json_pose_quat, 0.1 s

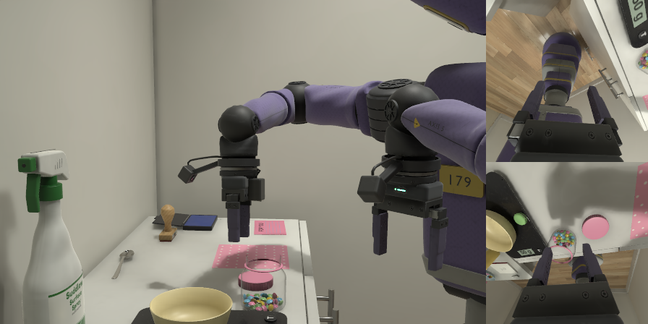R 259 -318 109, 9 12 -99, -82 -55 -14, 48. L 226 -27 142, 0 0 -100, 0 -100 0, 68. Camera 795 326 352, -64 -76 -15, -76 65 0
{"right": {"position": [0.259, -0.318, 0.109], "rotation": [0.074, -0.880, 0.468, -0.013], "gripper": 0.048}, "left": {"position": [0.226, -0.027, 0.142], "rotation": [0.001, -1.000, 0.000, 0.001], "gripper": 0.068}}

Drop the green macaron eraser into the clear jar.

{"right": {"position": [0.289, -0.308, 0.109], "rotation": [0.097, -0.769, 0.632, -0.001]}, "left": {"rotation": [0.001, -1.000, 0.000, 0.000]}}
